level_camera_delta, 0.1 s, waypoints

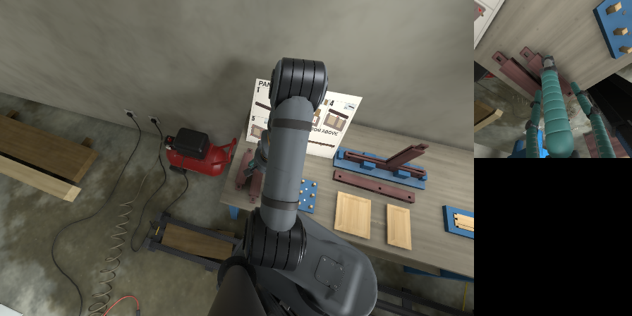R 109 819 292, 0 100 3, 97 1 -23, 86. Base. Camera 1717, 0 91 41, 100 0 0

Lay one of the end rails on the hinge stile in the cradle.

R480502492498499500500 B500501500
